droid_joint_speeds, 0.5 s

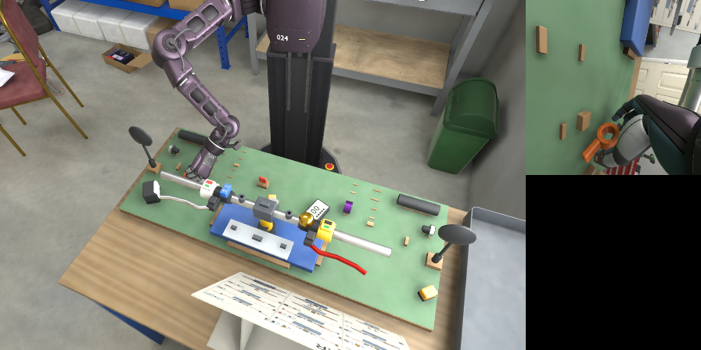R joints 88 31 -129 97 31 -80 61, 544 -236 884, 5 -77 -64, 98 17 -14, 35, tips 13 7 105, 13 72 105, 5 36 62, -8 34 54, -18 33 48. Torso joints 706. Base. Camera 1093 163 1725, -57 -17 -80, -23 97 -5

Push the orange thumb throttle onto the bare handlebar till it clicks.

[0.35, -0.09, -0.15, 0.19, 0.28, -0.03, 0.06, 0.57, 0.000, 0.000, 0.000, 0.000, 0.000, 0.000, 0.000, 0.001, 0.003, 0.000, 0.000, 0.000, 0.000, 0.000, 0.000, -0.001, 0.000, 0.000, 0.000]
